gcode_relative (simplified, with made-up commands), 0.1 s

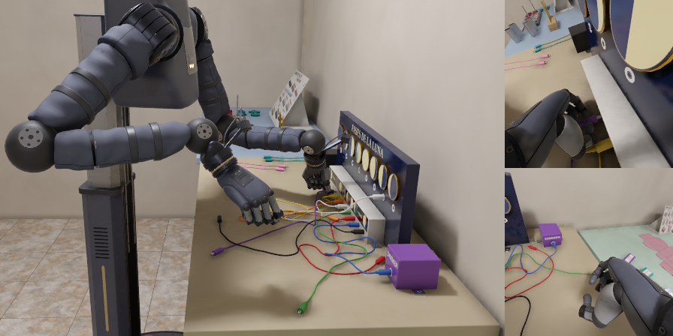R 335 -329 138, 22 26 -94, 77 -64 0, 10, tips 17 29 107, 18 65 107, 7 43 74, -10 40 66, -21 39 59. L 514 214 10, 36 -8 -93, 20 -97 16, 0, tips 17 -36 106, 19 -56 107, 7 -45 63, -10 -43 56, -22 -42 51. Base. Camera 375 -1307 558, -6 95 -30, 100 8 2

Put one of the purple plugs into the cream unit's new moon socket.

T1 G91 G1 X0.0 Y0.0 Z0.0 A0.0 B0.0 C0.0 S9.7
T2 G91 G1 X2.8 Y0.4 Z0.1 A0.0 B0.1 C0.7 S0.0
